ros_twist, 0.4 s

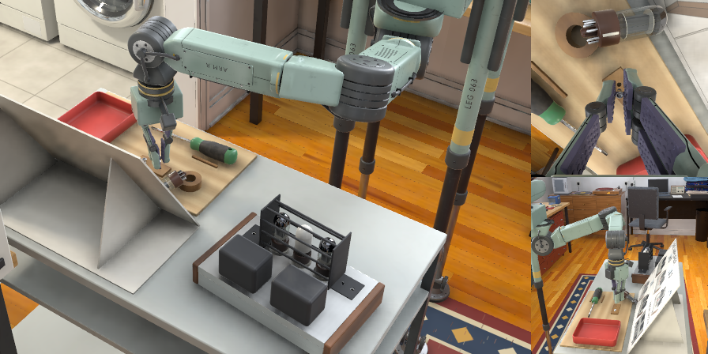R 629 -325 54, 0 0 -100, 75 -67 0, 8. Base. Camera 1631 356 1037, -69 -32 -65, -45 89 4

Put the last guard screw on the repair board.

twist: {linear: {x: 0.001, y: 0.000, z: -0.020}, angular: {x: 0.00, y: 0.00, z: 0.00}}
gripper: {position: 0.006}
cmd_vel: {linear: {x: 0.000, y: 0.000}, angular: {z: 0.000}}
